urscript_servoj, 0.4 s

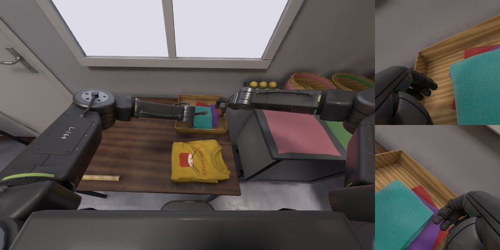R joints 93 47 -117 100 54 -36 72, 575 -165 888, -2 19 -98, 99 13 0, 50, tips 13 8 104, 18 70 105, 4 71 106, -11 71 102, -24 73 92. L joints 80 14 -110 88 35 -67 117, 573 -12 839, 11 -18 -98, -95 -29 -5, 81, tips 13 11 103, 18 -89 104, 3 -90 106, -11 -90 102, -24 -87 86. Torso joints 723. Base. Head 0 54. Camera 128 -1 1383, 59 0 -81, 0 -100 0
servoj([1.6290, 0.8163, -2.0445, 1.7448, 0.9400, -0.6254, 1.2578]) # right
rq_move(96) # right
set_thumb([0.013, 0.008, 0.104]) # right
set_index([0.018, 0.070, 0.105]) # right
set_middle([0.004, 0.071, 0.106]) # right
set_ring([-0.011, 0.071, 0.102]) # right
set_little([-0.024, 0.073, 0.092]) # right
servoj([1.3997, 0.2486, -1.9204, 1.5376, 0.6123, -1.1688, 2.0359]) # left
rq_move(0) # left
set_thumb([0.013, 0.011, 0.103]) # left
set_index([0.018, -0.089, 0.104]) # left
set_middle([0.003, -0.090, 0.106]) # left
set_ring([-0.011, -0.090, 0.102]) # left
set_little([-0.024, -0.087, 0.086]) # left
set_torso([0.723])
set_base([0.000, 0.000, 0.0000])
set_head([0.0016, 0.9409])

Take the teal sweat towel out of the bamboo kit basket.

rq_move(95) # right
set_thumb([0.012, 0.007, 0.104]) # right
set_index([0.018, 0.071, 0.105]) # right
set_ring([-0.010, 0.071, 0.102]) # right
set_little([-0.023, 0.073, 0.092]) # right
servoj([1.3713, 0.2400, -1.9277, 1.5089, 0.5872, -1.1510, 2.0431]) # left
set_thumb([0.013, 0.011, 0.104]) # left
set_middle([0.002, -0.089, 0.106]) # left
set_ring([-0.011, -0.091, 0.102]) # left
set_little([-0.024, -0.088, 0.086]) # left
set_head([0.0045, 0.9404])
